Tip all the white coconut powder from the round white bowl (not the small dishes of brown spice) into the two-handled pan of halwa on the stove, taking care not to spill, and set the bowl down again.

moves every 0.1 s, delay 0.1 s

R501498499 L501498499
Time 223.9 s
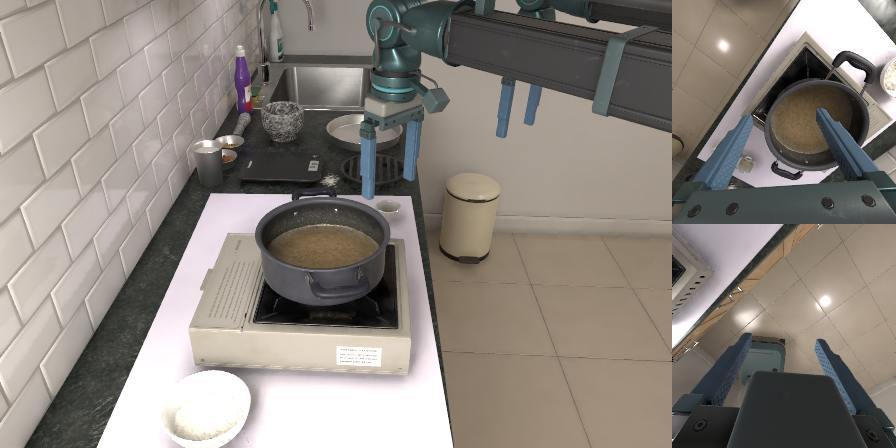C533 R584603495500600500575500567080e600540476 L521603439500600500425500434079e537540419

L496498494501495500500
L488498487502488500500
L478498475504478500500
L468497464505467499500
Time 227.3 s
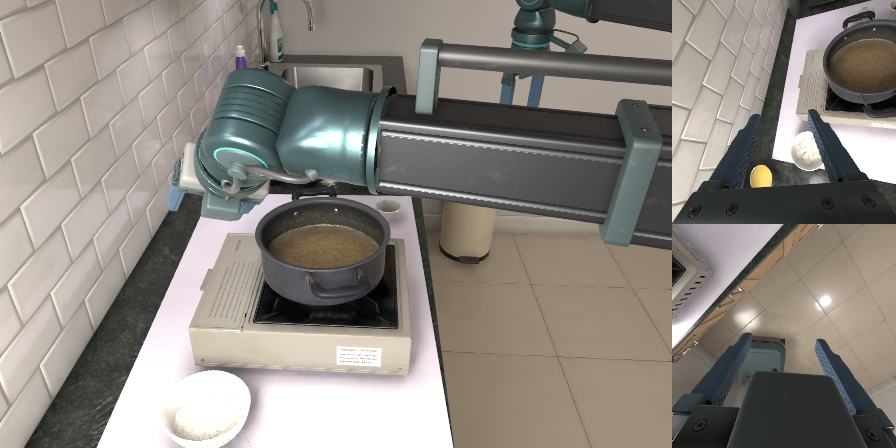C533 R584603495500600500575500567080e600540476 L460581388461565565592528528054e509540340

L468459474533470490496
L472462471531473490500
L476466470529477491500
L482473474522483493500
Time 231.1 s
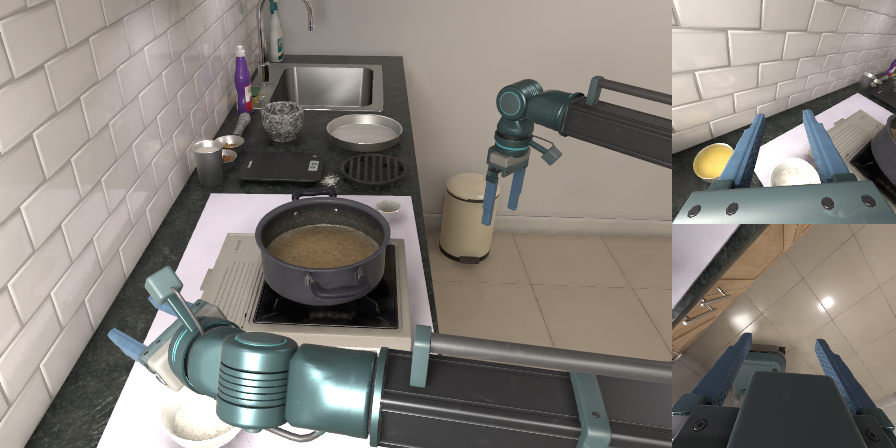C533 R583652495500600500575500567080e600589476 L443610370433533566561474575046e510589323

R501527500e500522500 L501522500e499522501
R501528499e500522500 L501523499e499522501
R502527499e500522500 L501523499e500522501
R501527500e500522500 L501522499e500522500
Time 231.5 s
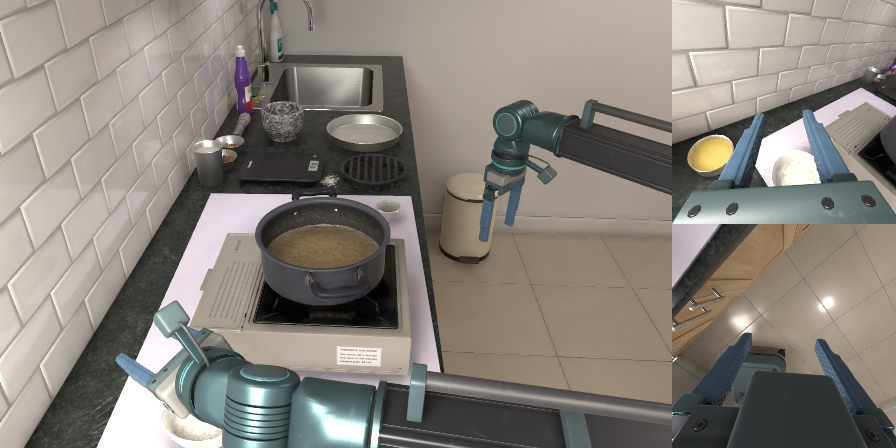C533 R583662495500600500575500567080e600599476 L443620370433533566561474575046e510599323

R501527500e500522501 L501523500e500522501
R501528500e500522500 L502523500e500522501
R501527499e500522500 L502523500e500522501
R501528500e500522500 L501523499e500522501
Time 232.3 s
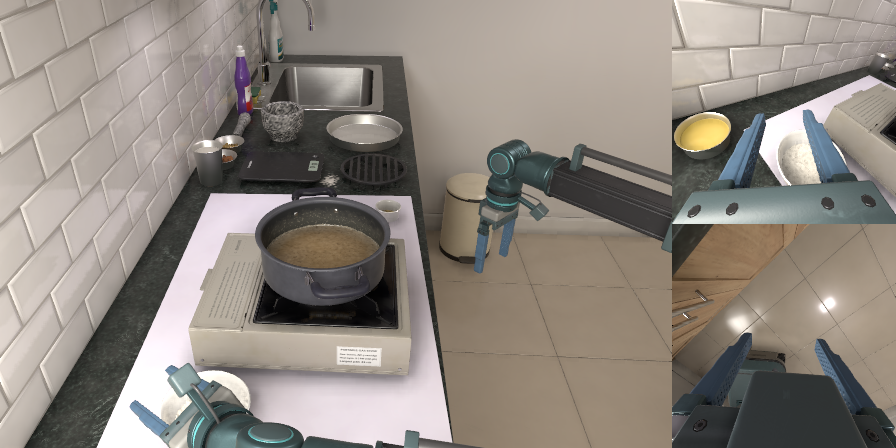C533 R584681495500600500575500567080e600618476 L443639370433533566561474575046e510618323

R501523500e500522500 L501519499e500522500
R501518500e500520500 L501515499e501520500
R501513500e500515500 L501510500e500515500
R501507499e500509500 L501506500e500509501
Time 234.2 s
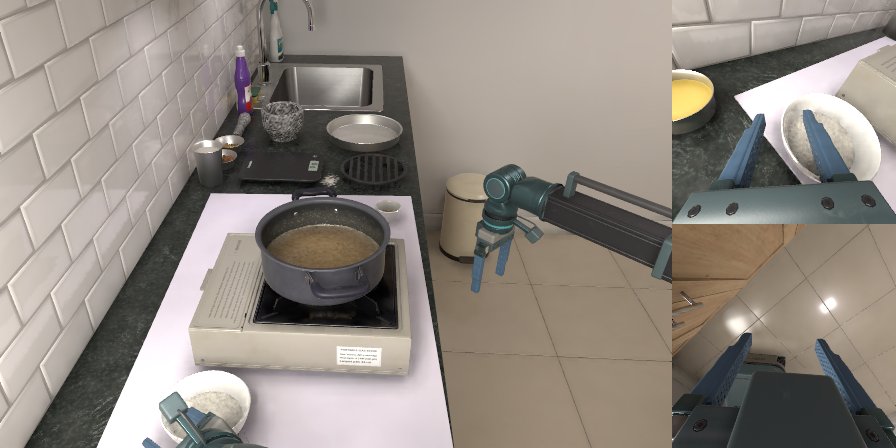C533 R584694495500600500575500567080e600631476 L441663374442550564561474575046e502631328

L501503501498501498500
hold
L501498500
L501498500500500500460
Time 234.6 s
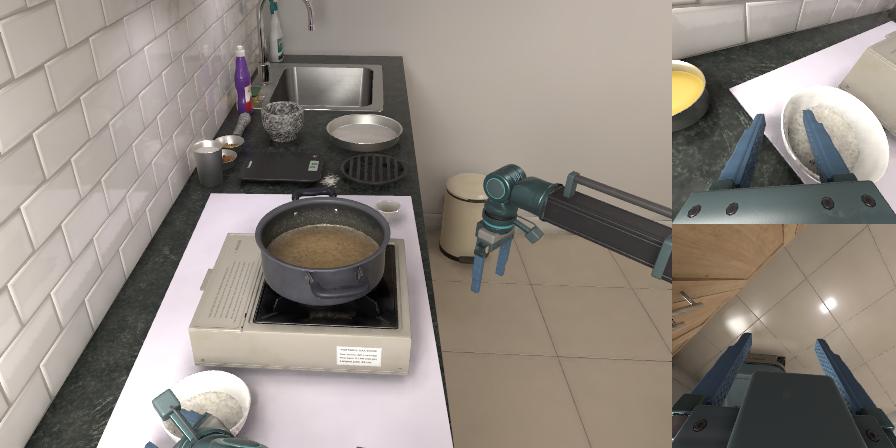C533 R584694495500600500575500567080e600631476 L441666375446555564562474574046e500631329

L501498500500500500460
L501498500500500500460
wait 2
L501497499500500500461
hold
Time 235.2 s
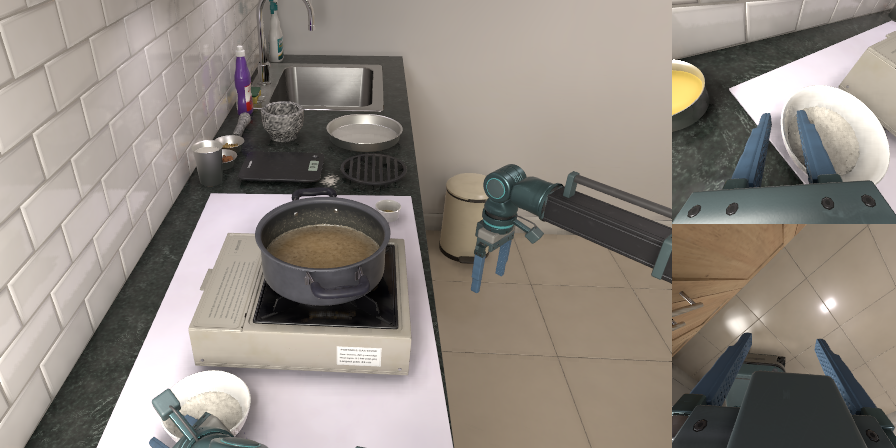C533 R584694495500600500575500567080e600631476 L441666375446555564562474574024e499631329

hold
hold
L501498500
hold
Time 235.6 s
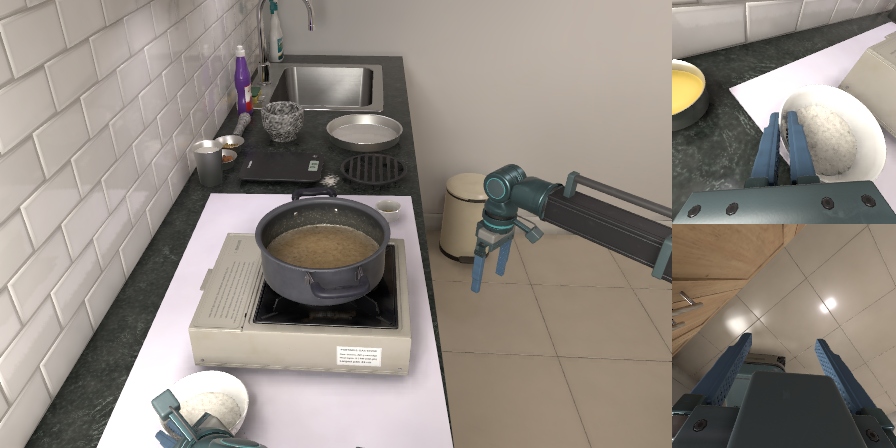C533 R584694495500600500575500567080e600631476 L441665375446555564561474574008e499631329

hold
hold
R501495500e500496500 L501494500e501496501
R501489500e500491500 L501489500e501491501
R501483499e500485500 L501483500e500485501
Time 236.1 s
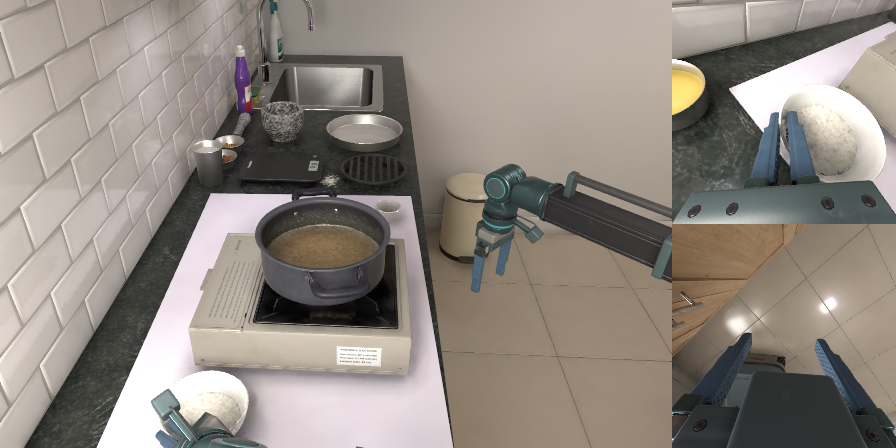C533 R584693495500600500575500567080e600630476 L441665375446555564561474574008e499630329

R501479499e500481500 L501478500e500481501
R501474499e500479500 L501473499e501479499
R501470500e500478501 L501469499e502478498
R501468500e500477501 L502468499e502477498
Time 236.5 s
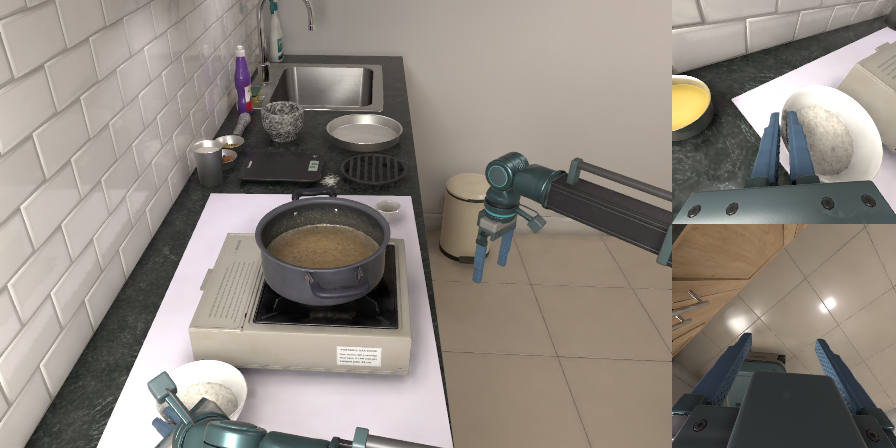C533 R584686495500600500575500567080e600623476 L441658375446555564562475575008e499623329

R501468500e500478501 L502469500e502478499
R501469500e500478500 L501471500e501478500
R501470500e500478500 L501473500e500478501
R501469500e500478500 L502472500e501478500
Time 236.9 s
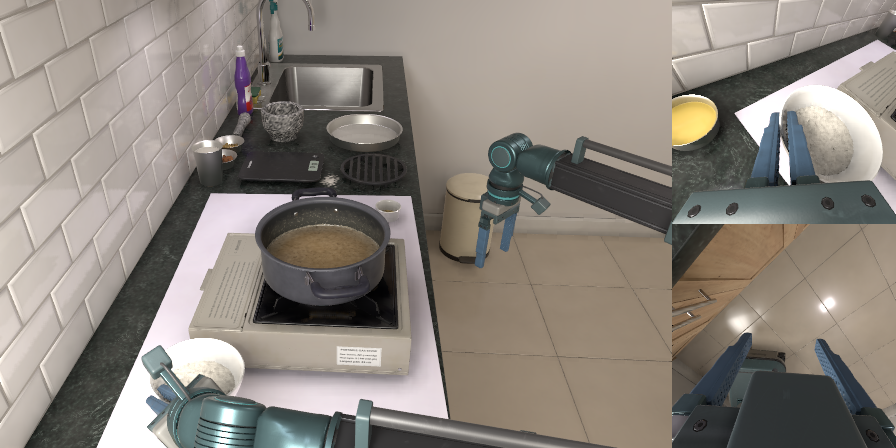C533 R583675495500600500575500567080e600612476 L441646375445553564562474574008e500612329

R501469499e500478500 L502471500e501478500
R501469499e500478500 L501472499e500478500
R501470500e500478500 L501473499e500478500
R501468500e500478501 L501471499e501478500
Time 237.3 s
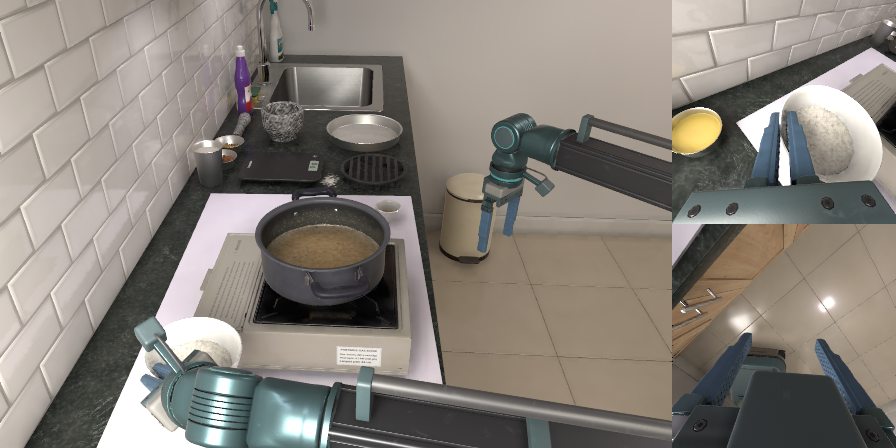C533 R583666495500600500575500567080e600603476 L441637375445554564562474574008e500603329

R502469500e500478500 L502471500e501478500
R502469499e500478500 L502472500e501478500
R501469500e500478500 L501472500e500478501
R501470500e499478501 L501473500e500478500
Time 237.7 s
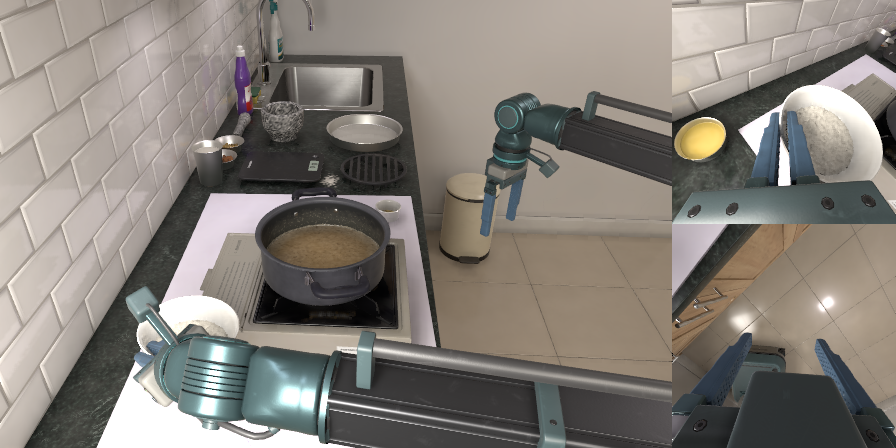C533 R584655495500600500575500567080e600592476 L441626375445554564562474574008e500592329

R501469500e499478500 L502472500e501478500
R501469499e500478500 L502472499e501478500
R501471499e500478500 L502473499e500478500
R501474500e500478500 L501477499e499478502
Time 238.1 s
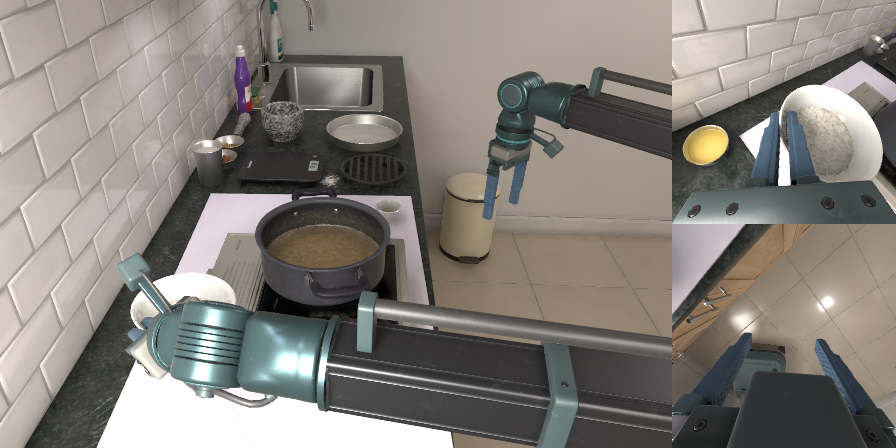C533 R583646495500600500575500567080e600583476 L441617375445554564562474574008e500583329

R501481500e500482501 L501482500e499482502
R502488500e500490500 L501488500e499490502
hold
hold
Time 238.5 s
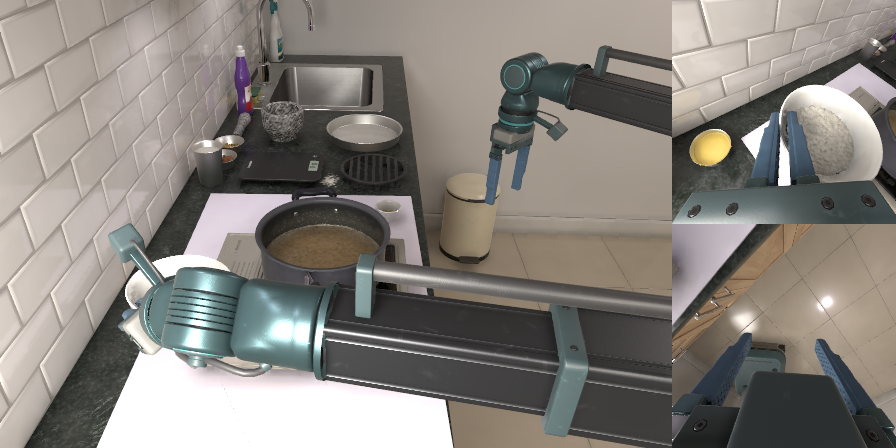C533 R583638495500600500575500567080e600575476 L441610375446555563562475575008e499575329

L506498506
L512497515501501500500
L520497528501503500500
L526497538500504500500
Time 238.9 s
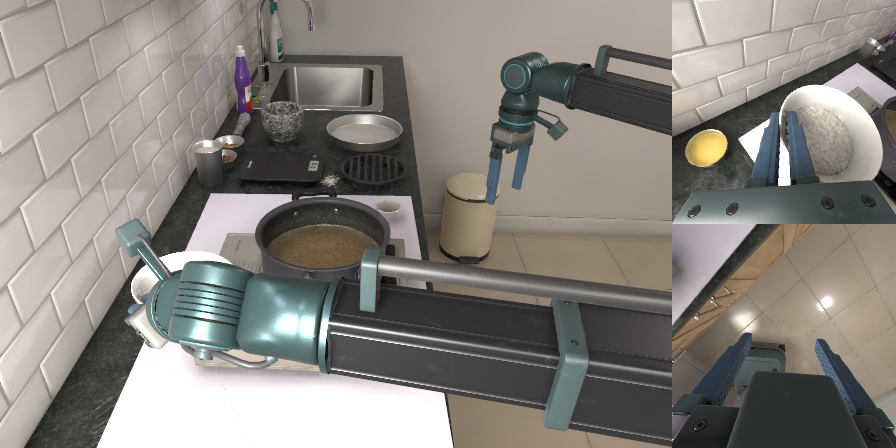C533 R584638495500600500575500567080e600575476 L443610378446555564562474574008e501575332

L532497549500506501500
L536496555499508503500
L537494559498510506500
L537493561497512510500
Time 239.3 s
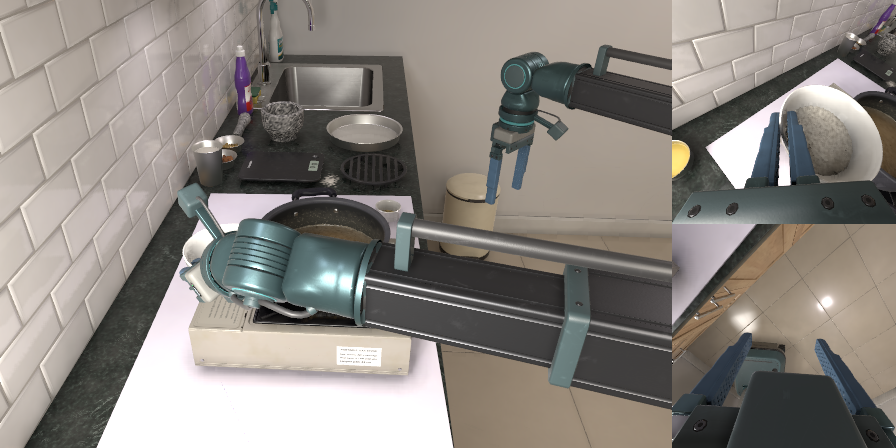C533 R584638495500600500575500567080e600575476 L455610398451555568569476569008e510575346

L535492561496515513500
L533491560494517517500
L528490556492519522500
L524491551490520525500
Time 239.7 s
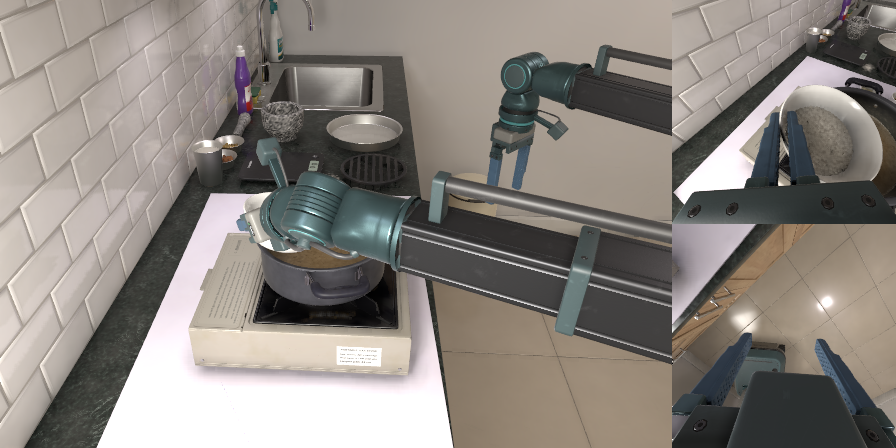C533 R584638495500600500575500567080e600575476 L469608425455551573584496554008e519575366

L518494541487521528500
L513497532484522530500
L510500522482522530500
L510503516482521530500
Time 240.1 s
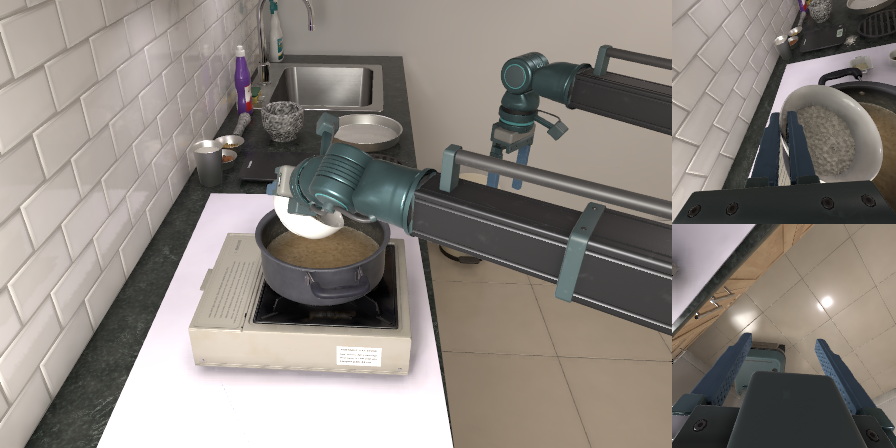C533 R584638495500600500575500567080e600575476 L477606443458549577589540523008e524575380

L512500514483520530500
L515496515485520531500
L519495516485521532500
L522495515485521532500
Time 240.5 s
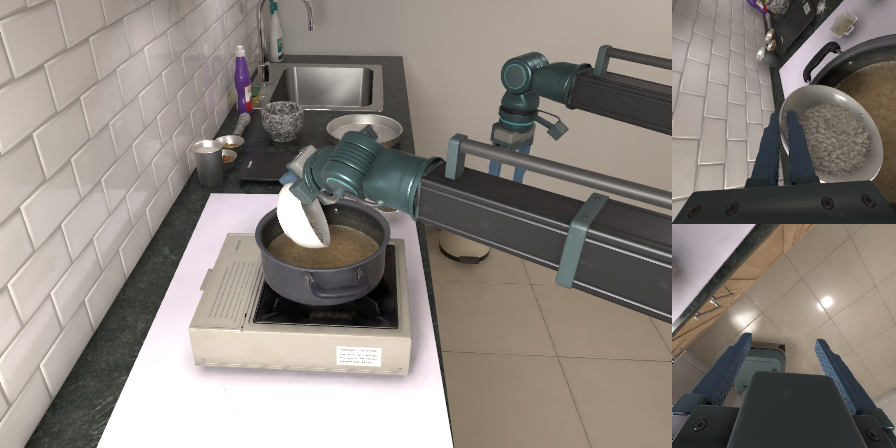C533 R584638495500600500575500567080e600575476 L482607451459550576562576483008e527575387

L523497513484520532500
L524499510483520531500
L523501507482521531500
L521502504482520530500
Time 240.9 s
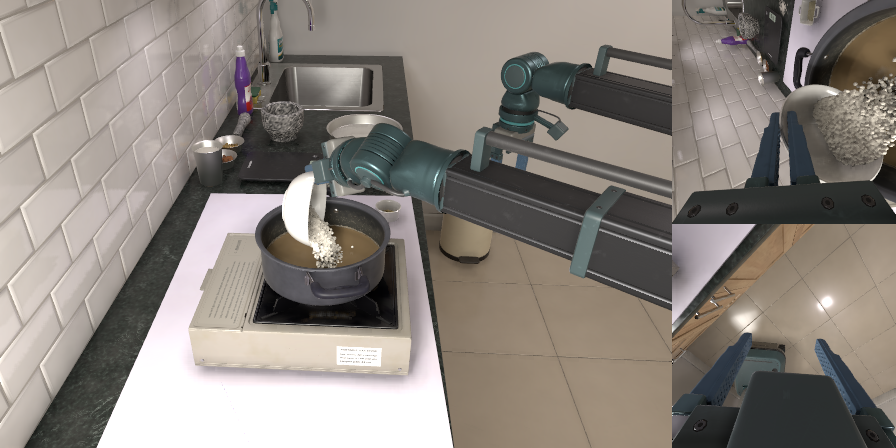C533 R584638495500600500575500567080e600575476 L491606457459549577513586451008e535575391

L518502502484518527500
L513500500487515522500
L509499499491512516500
L506498499494508511500
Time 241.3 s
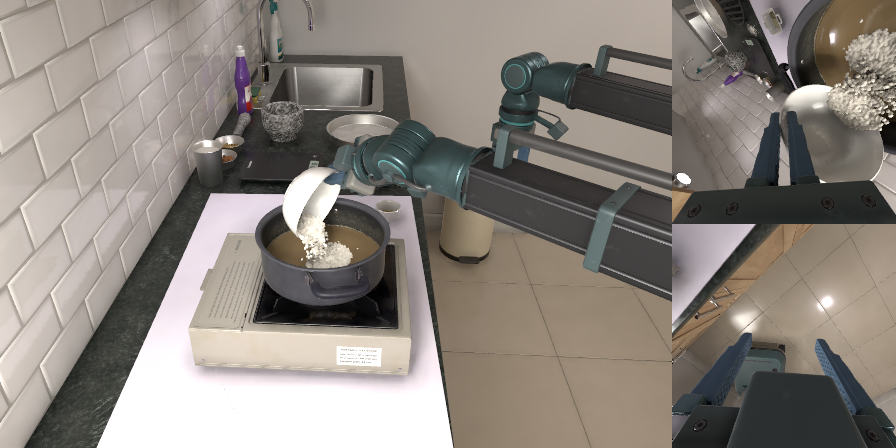C533 R584638495500600500575500567080e600575476 L498608458459552575467568435007e542575393

L504498499497504506500
hold
hold
hold
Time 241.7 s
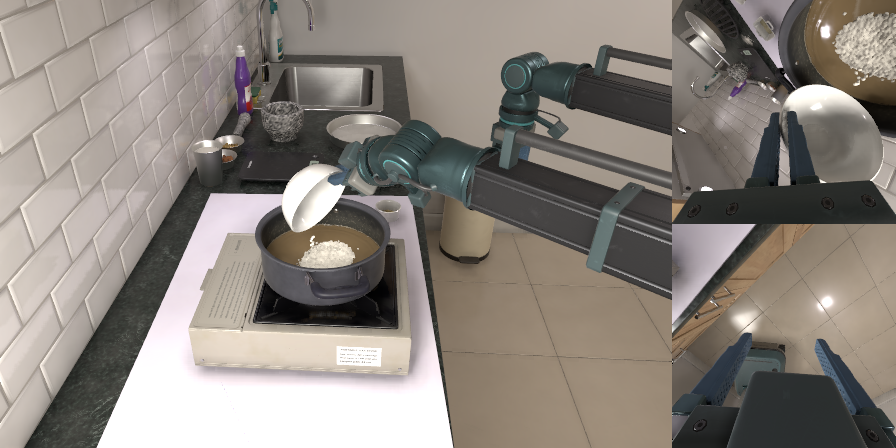C533 R584638495500600500575500567080e600575476 L500608458460552576455561434007e543575393

hold
hold
L500498499
hold
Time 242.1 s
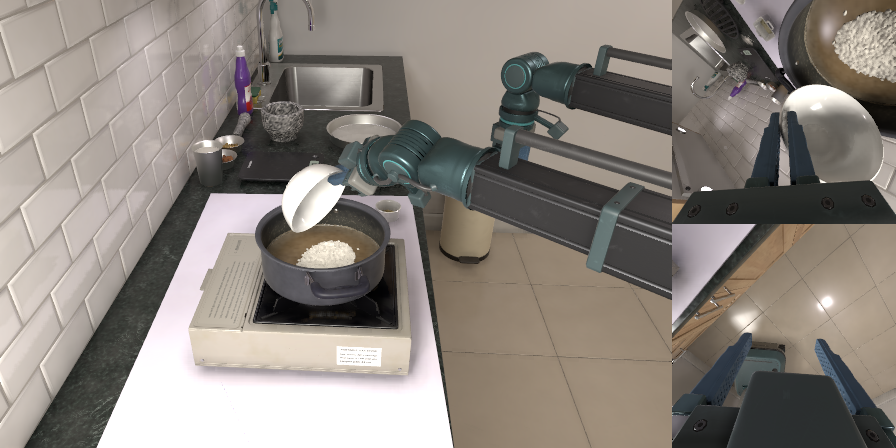C533 R584638495500600500575500567080e600575476 L500608458460552576455561434007e543575393

hold
hold
L500494498503498499500
L498489498507495496500
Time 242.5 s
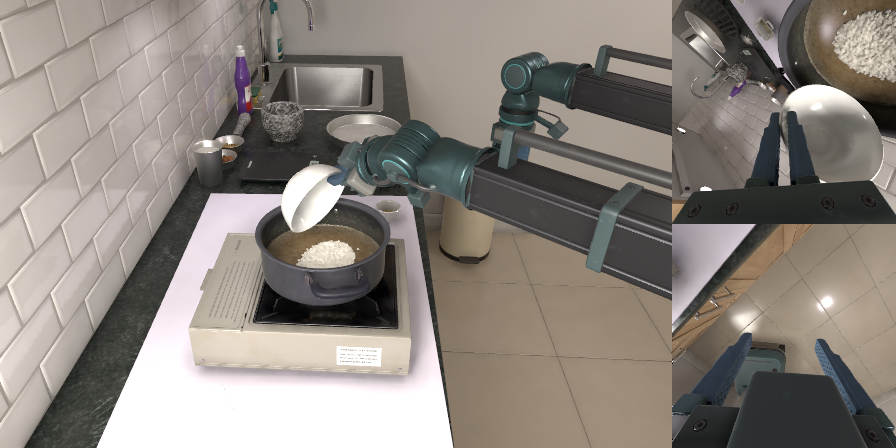C533 R584638495500600500575500567080e600575476 L499608458460552575455561434007e543575393

L495483497514492491500
L493478496519490487500
L491475494522488483500
L489476492524487479500
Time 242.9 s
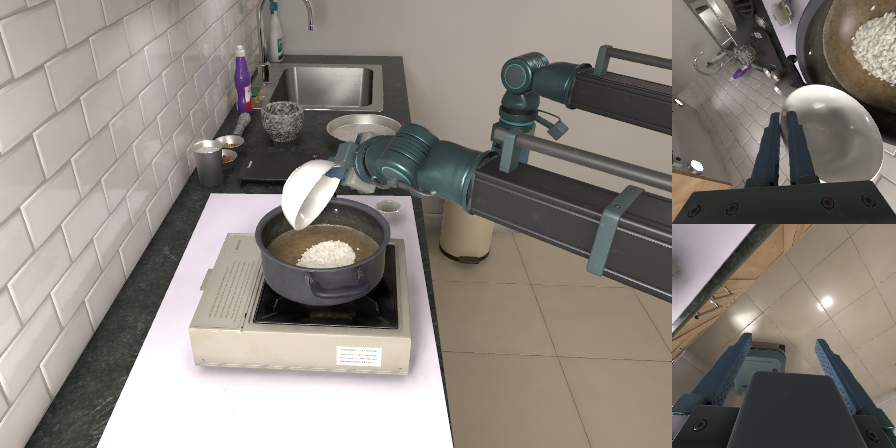C533 R584638495500600500575500567080e600575476 L497603457458543580471577443008e542575390

L487481491523487475500
L486486491521488473500
L485489490520488472500
L485491489519489472500
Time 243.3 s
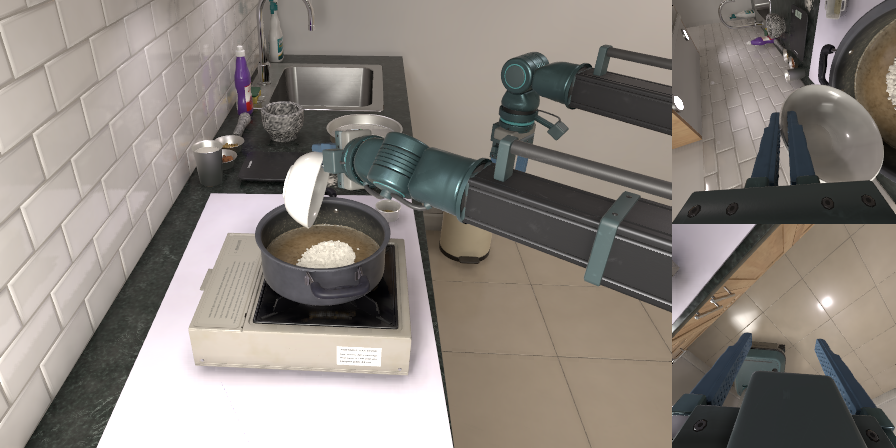C533 R584638495500600500575500567080e600575476 L492596454456532584511595470007e539575385

L483493485518489471500
L479497478517488470500
L473502468515487469500
L468506459513485469500
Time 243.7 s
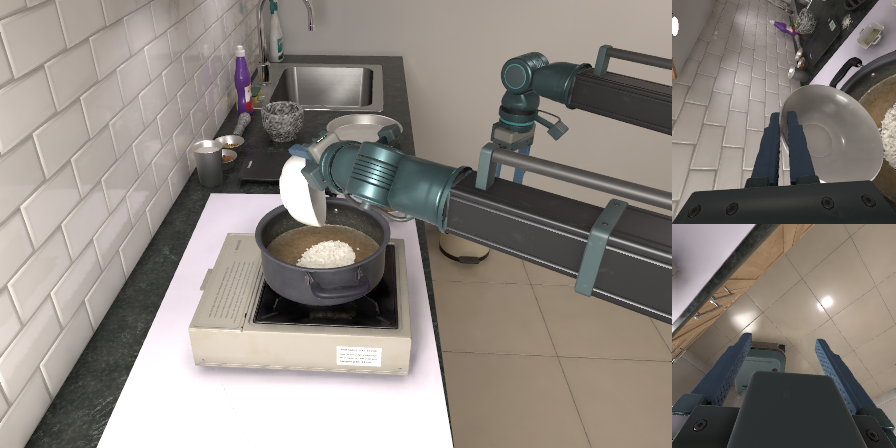C533 R584638495500600500575500567080e600575476 L484594448454529584554584500007e532575379

L464508449513484468500
L462510443513483468500
L462512440512482468500
L463514437512480468500
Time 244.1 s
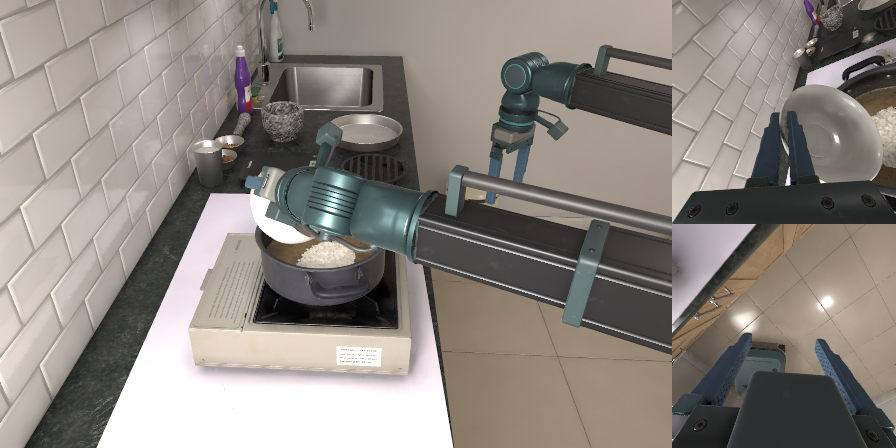C533 R584638495500600500575500567080e600575476 L468598427451535580583548530007e521575365

L466515437511479468500
L470515438511479470500
L472515441509480473500
L475514444507482477500
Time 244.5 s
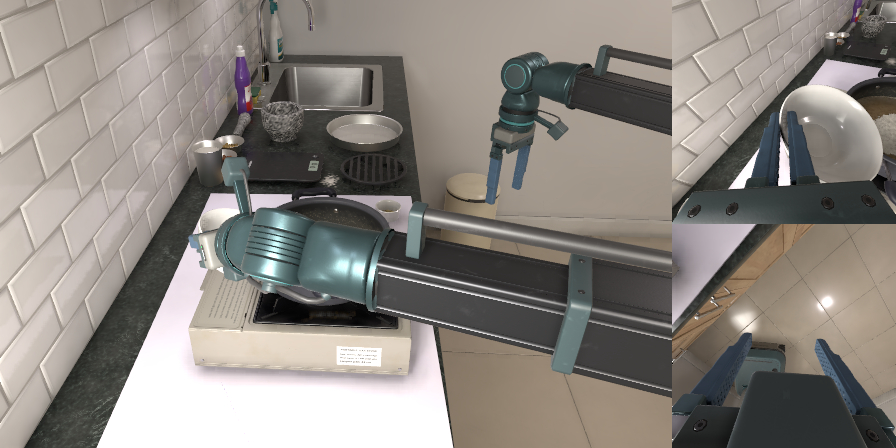C533 R584638495500600500575500567080e600575476 L453604401448546571581501559007e510575347

L478510451505486483500
L482506459504490489500
L487501472502494495500
L492499483501497499500
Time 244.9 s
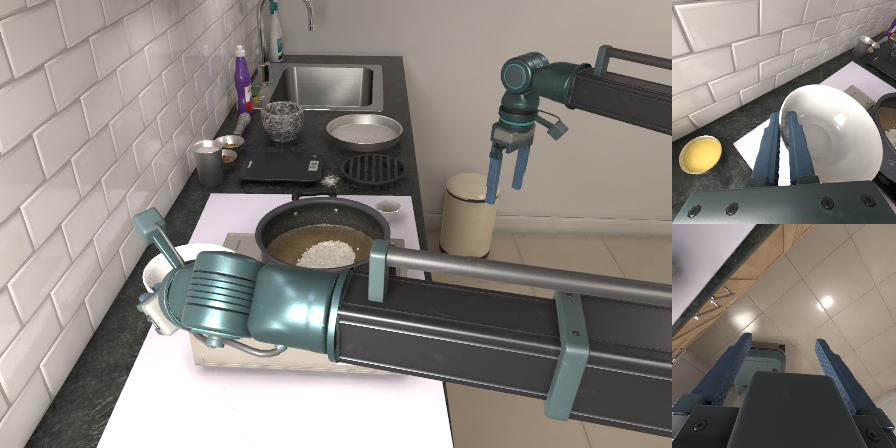C533 R584638495500600500575500567080e600575476 L443610380447555565564476573007e501575332

L497498492
hold
L501498500500500500500
hold
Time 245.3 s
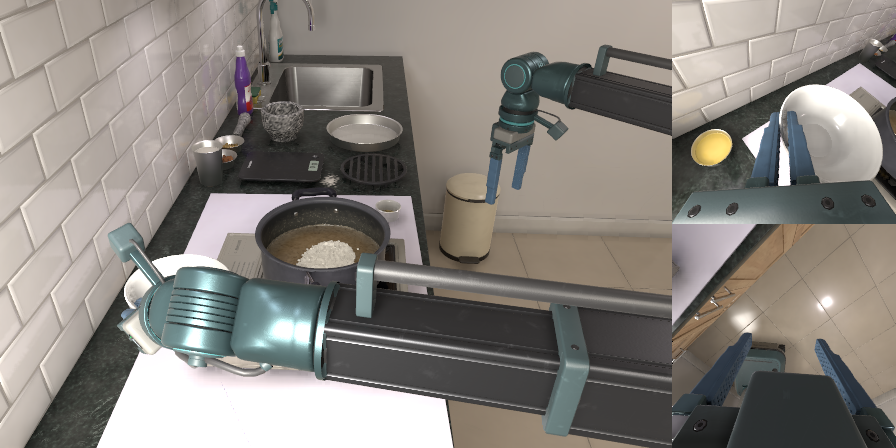C533 R584638495500600500575500567080e600575476 L441610375446555563561475575007e500575329

hold
R501501500e499503500 L502500500501500500500e500503500
R501506500e499508500 L502504500e500508500
R501511499e499513500 L502510500e499513500
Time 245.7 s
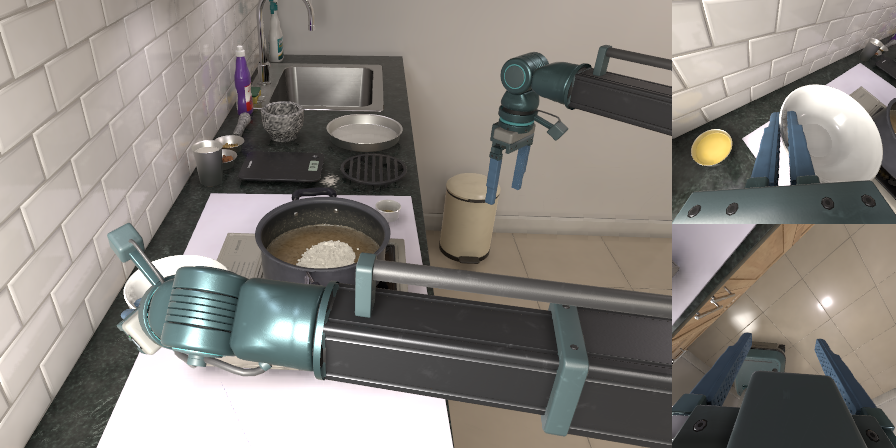C533 R584638495500600500575500567080e600575476 L441610375446555563561475575007e500575329

R501516499e500518500 L501515500e499518500
R501520500e500521500 L501520499e498521501
R501525500e500523501 L502525499e498523501
R501527500e500522500 L502527500e498522502
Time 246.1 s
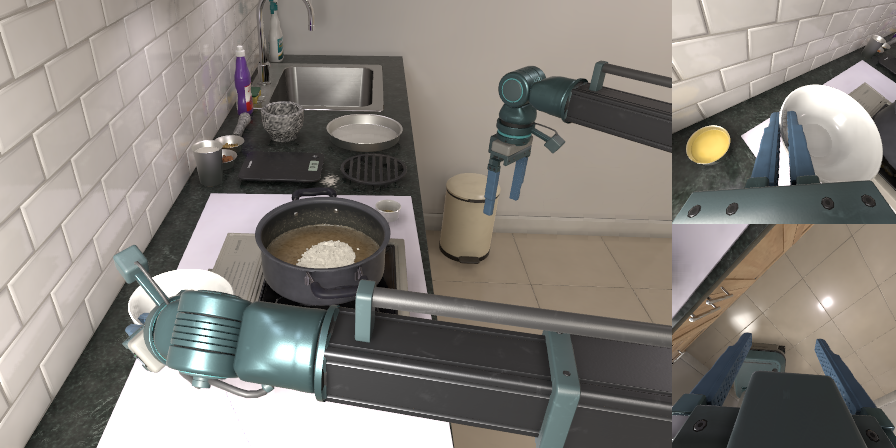C533 R583646495500600500575500567080e600583476 L441617375446555563561475575007e499583329

R502527499e500522500 L502525500501500500500e498522502
R502526500e500522500 L501523500e498522501
R501527500e500522501 L501523499e499522500
R501527500e499522501 L501523499e499522500
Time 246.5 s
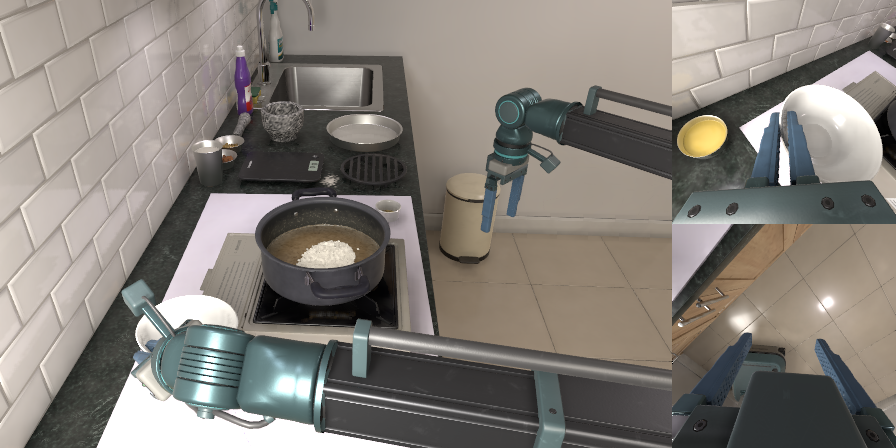C533 R584656495500600500575500567080e600593476 L441628375446557563561475575007e499593330

R501527499e500522500 L502522500e500522500
R501526499e500522500 L502522500e500522500
R501528500e499522500 L502523500e499522501
R501527500e500522501 L501523499e499522501
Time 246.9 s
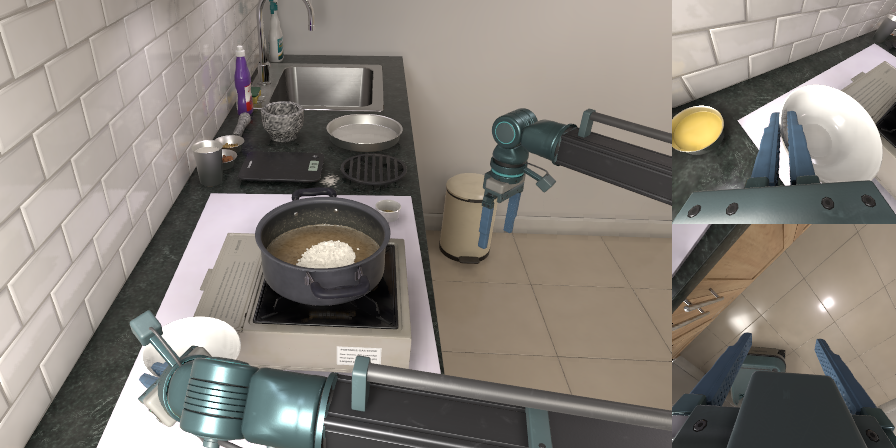C533 R584666495500600500575500567080e600603476 L441638375446556563561475575007e499603330

R501526500e500522500 L501522500e499522500
R501527500e500522500 L501523499e499522500
R501527500e500523500 L501523500e499523501
R501527499e500522500 L501522500e499522500
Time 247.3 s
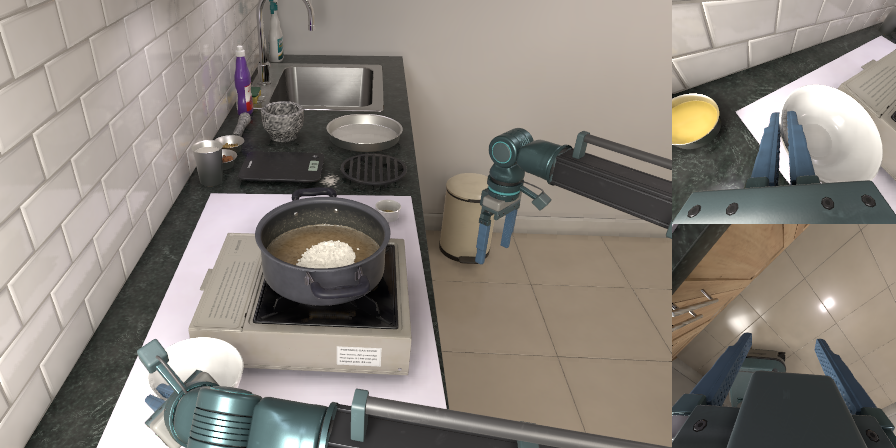C533 R583676495500600500575500567080e600613476 L441648375446557563561475575007e499613330

R501527499e500522500 L502523500e499522501
R501527500e500522500 L502523499e500522500
R501526500e500522501 L501522499e500522500
R502523500e500522500 L501518500e500522499
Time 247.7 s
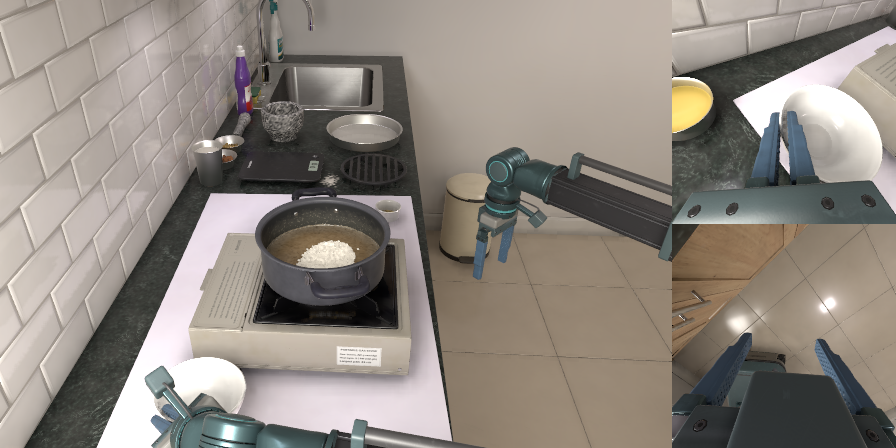C533 R583686495500600500575500567080e600623476 L441659375446557563561475575007e499623330

R502518499e500520500 L501513500e501520499
R501510500e500512500 L502507499e500512499
L501501499
L501499500
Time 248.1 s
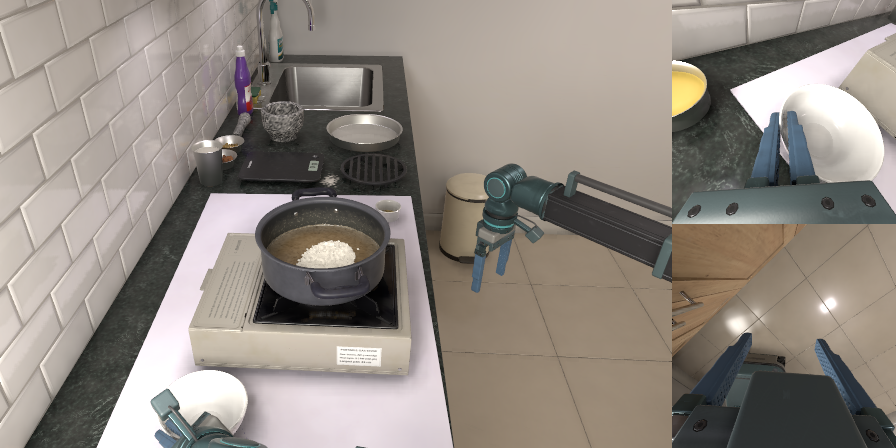C533 R584693495500600500575500567080e600631476 L441665375446555564561473575008e499631329

hold
hold
L502499500499500501528
hold
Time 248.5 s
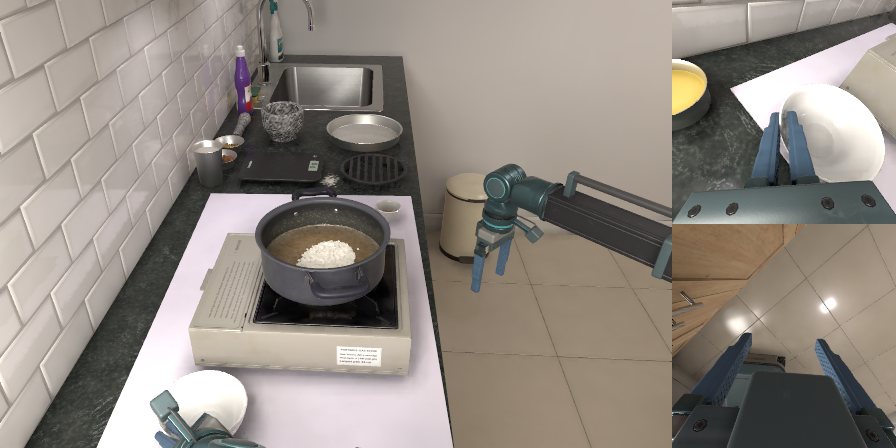C533 R584693495500600500575500567080e600631476 L441665375446555564561473575008e499631329

L502499500
hold
L502498499
L502497499
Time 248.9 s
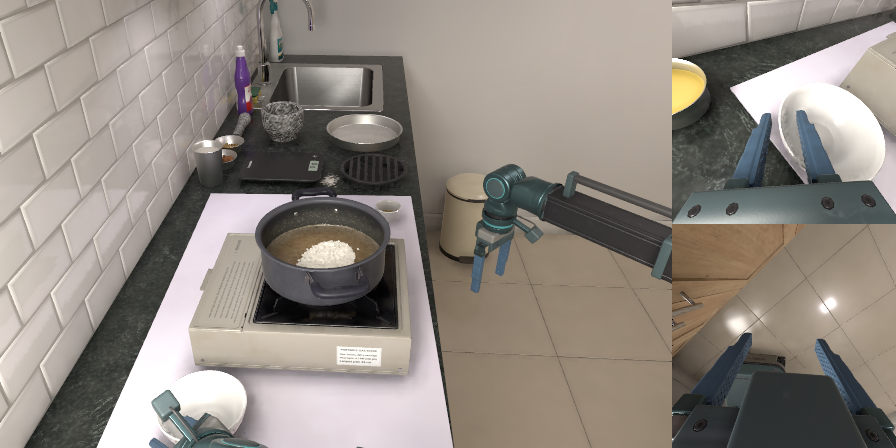C533 R583694495500600500575500567080e600631476 L441666375446555563561474575035e500631329

L501494499501500502500
L500491500503500503500
L500485500505500504500
L501480500507500506500
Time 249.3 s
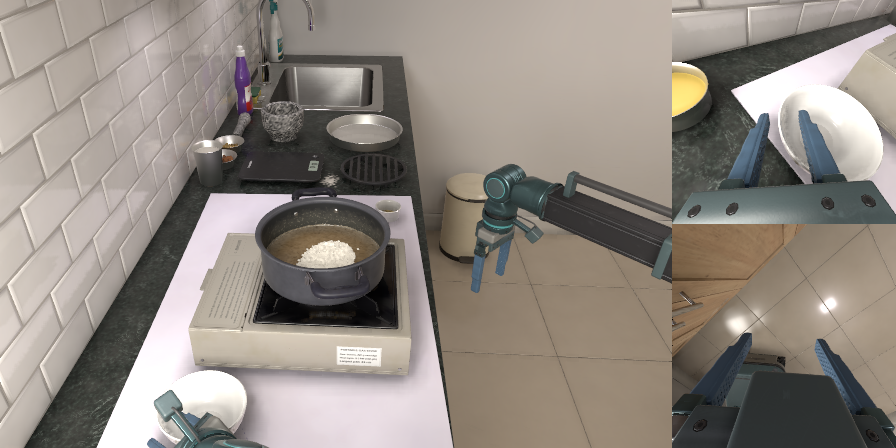C533 R584694495500600500575500567080e600631476 L441664375445553564562474574036e500631328

L506475496509500508500
L512472491510500509540
L519470485511500509540
L525470481511501509540
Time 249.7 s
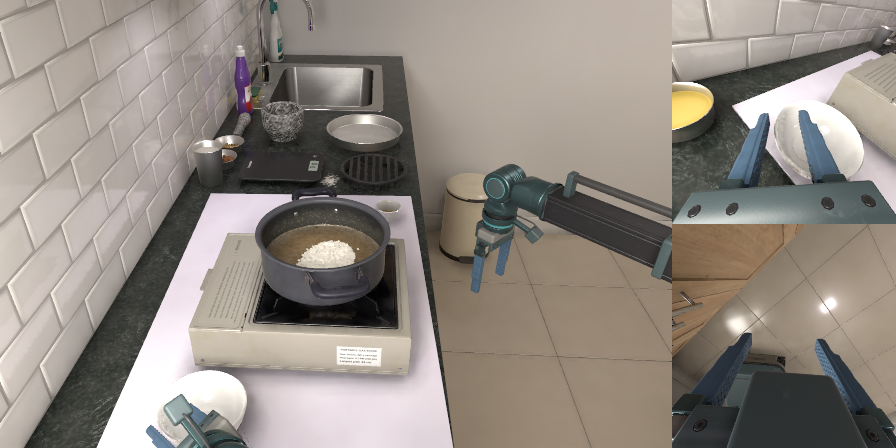C533 R584694495500600500575500567080e600631476 L443655373440539570564472571036e506631324

L528471478510500508538
L527474478509500507500
L522480483506500506500
L516486487504500504500
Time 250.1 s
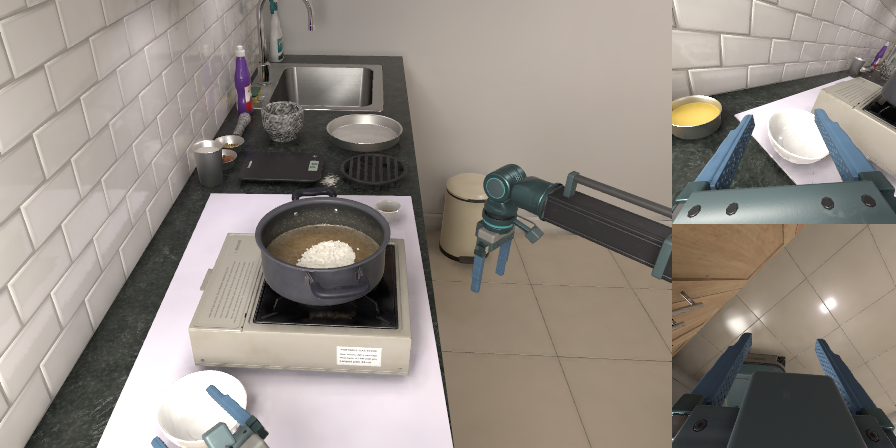C533 R584693495500600500575500567080e600631476 L454644365437522574568470567076e519631314

L509492494
hold
hold
hold
